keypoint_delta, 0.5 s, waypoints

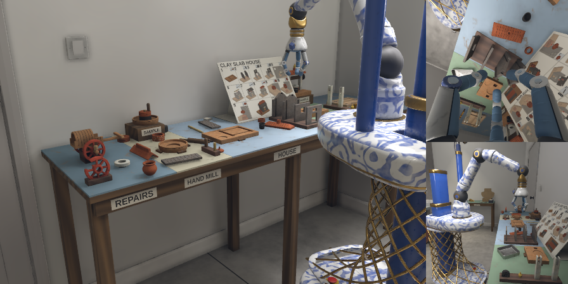R 350 213 1698, -1 100 1, -60 -1 80, 40, tips 0 -28 147, 24 14 147, -24 14 147. Base. Camera 442, -1 29 96, 100 3 0

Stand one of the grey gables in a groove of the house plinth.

R500551500504500497498500504t500499500i500500500m500500500
